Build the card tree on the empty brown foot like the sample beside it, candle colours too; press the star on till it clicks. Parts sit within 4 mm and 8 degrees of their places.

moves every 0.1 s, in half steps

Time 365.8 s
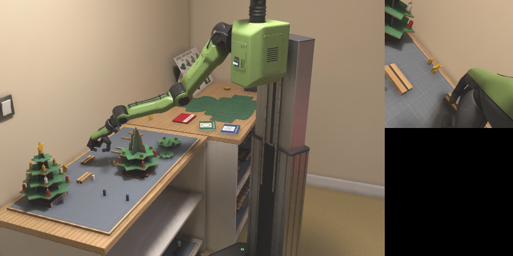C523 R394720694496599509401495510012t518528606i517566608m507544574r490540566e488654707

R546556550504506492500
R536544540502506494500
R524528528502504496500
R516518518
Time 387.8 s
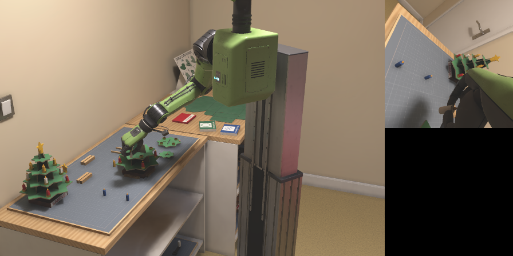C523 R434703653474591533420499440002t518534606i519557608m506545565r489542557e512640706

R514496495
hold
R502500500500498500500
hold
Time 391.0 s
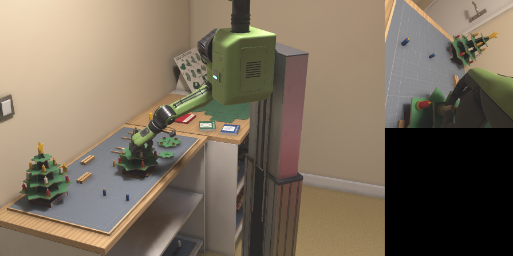C523 R442710669481592535412500452002t518534606i519557608m506545565r489542557e529645707

Rt500501499i500498499
Rt500500499i500499500
Rt500498500i500502500
Rt500497501i500503500
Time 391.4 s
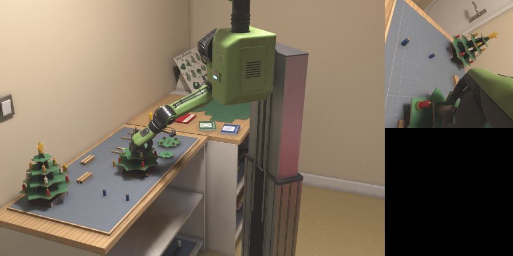C523 R442710669481592535412500452003t518533606i519558608m506545565r489542557e529645707

Rt500495501i500504499
Rt500493501i499507500m500499502r500499502
Rt500497500i499506500m500499505r500499505
Rm500499507r501498506
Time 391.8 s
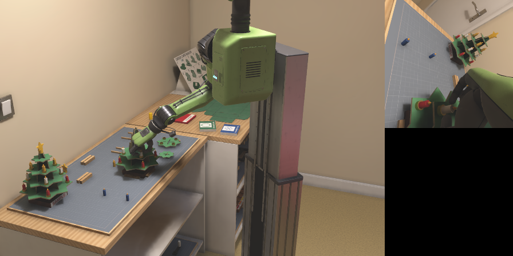C523 R442710669481592535412500452012t518527607i518565608m506544568r490541560e529645707

Rm500500506r500499506
Rm500500504
R500494500m500500503r500500503
R500484500
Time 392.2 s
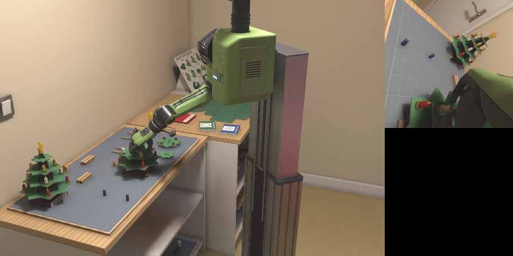C523 R442709669481592535412500452012t518528607i518566608m506544574r490540565e529645707

R491468494498502502500t499498500i499502500
R477450484495502507500
R460436473492502512500
R449428465489502516500
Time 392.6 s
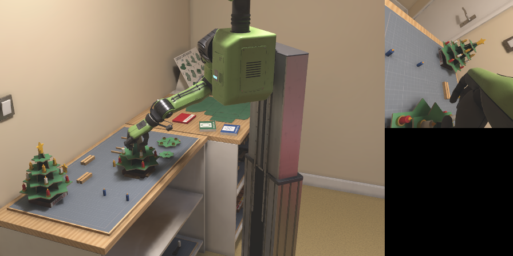C523 R437699665476592531412493453015t517526607i517568608m506544574r490540566e525642710

R444422460487504519500
R442418460485504519500
R439418469485508519500
R432422482485514519500
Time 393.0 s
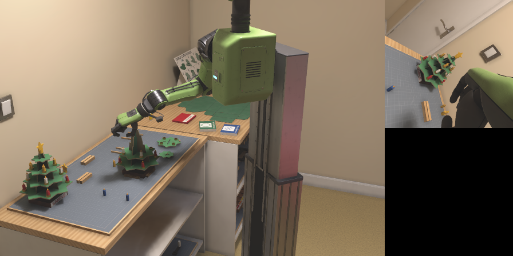C523 R424682657465591523412476459015t517526607i517568608m506544574r490540566e516642709

R426444508488522512500
R428478540493530505500
R437508563496536499500
R449528577499538494500
